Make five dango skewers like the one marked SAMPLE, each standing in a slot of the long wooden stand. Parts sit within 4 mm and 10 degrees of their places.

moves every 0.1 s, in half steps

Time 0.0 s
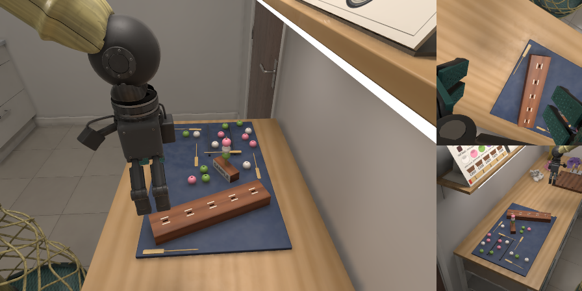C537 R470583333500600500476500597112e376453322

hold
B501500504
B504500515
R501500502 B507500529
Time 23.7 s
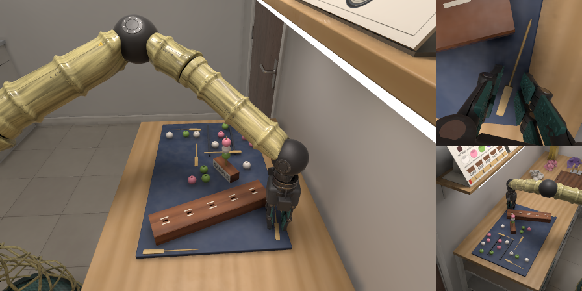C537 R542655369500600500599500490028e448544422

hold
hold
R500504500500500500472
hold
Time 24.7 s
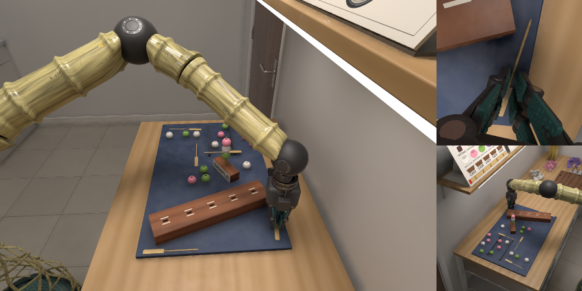C537 R542655369500600500599500490011e448545422

R499486498
R499468498
R498446501
R495434503505498502500
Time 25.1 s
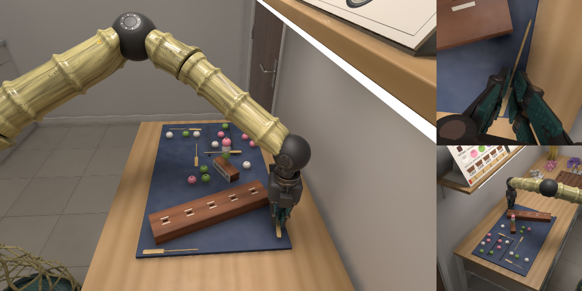C537 R543650369500600500599500490011e446541422

R493436503516494506500e503458465
R491448504526490512500
R490458507531488514500
R494464510535488512500
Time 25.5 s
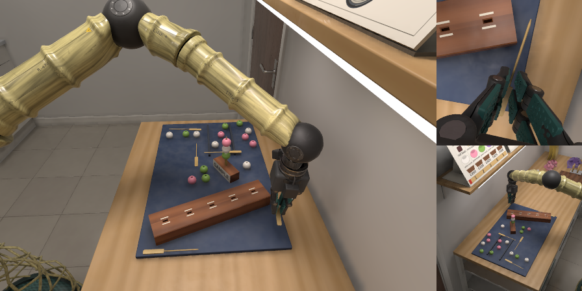C537 R541638370493598516600508497011e448531412

R494468510537488511500
R492470511537488513500
R490468512537488513500
R487466515537490511500e518480427
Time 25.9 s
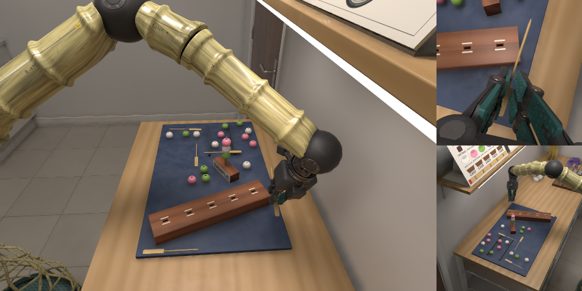C537 R539631373482590540598516509011e452523394

R484464517537490508500e516486432
R480464519537490507500
R478462519537490507500
R474462519537490508500
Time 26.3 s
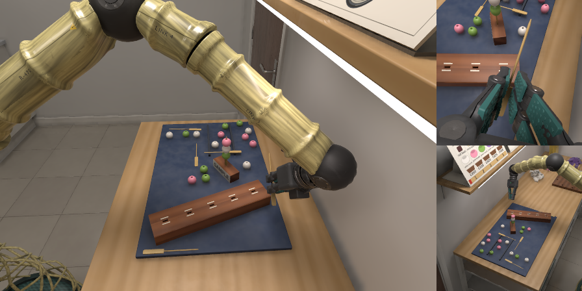C537 R538624376473574561596518521011e453518381

R473464522539492508500
R472464525538492506500
R470470526538492504500
R469476528538494504500
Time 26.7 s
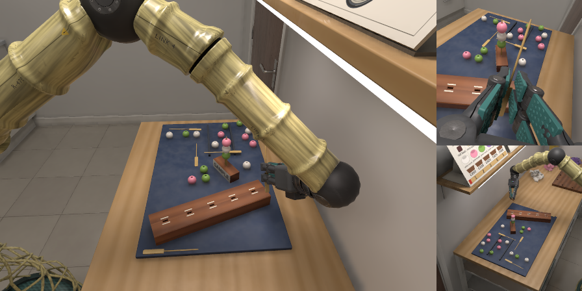C537 R533618380466553577594515531011e454514368

R471490527538494506500e544554430
R475506526538494506500e553572430
R481520520539496503500
R486530513539496503500
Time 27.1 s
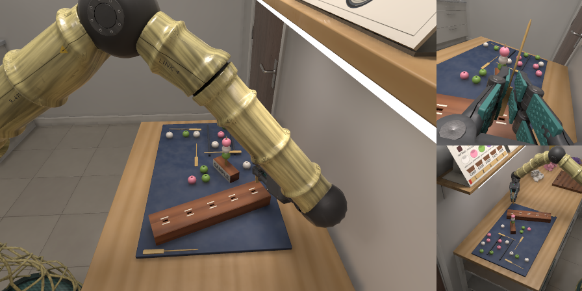C537 R528618385461528588592508538011e458518356

R492534506538498504500
R497536504533500504500
R499536503526500503500
R497534504517500503500
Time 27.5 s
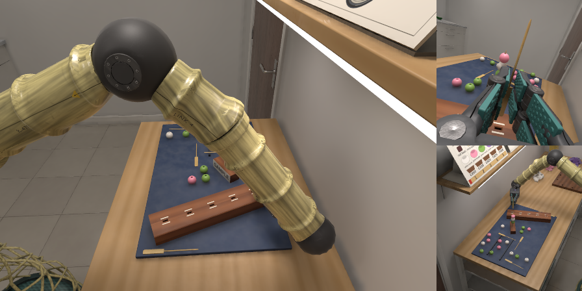C537 R528626386460505591591501540011e465531344

R495524503509500500500
R493514503
R491504504
hold
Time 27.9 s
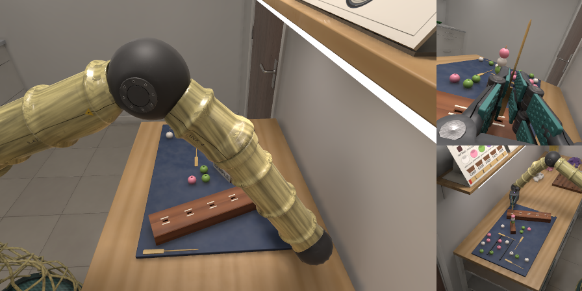C537 R529631386460501592592500540011e466533343

hold
R492498506500498500500
R495506509503498501500
R496512511505498502500
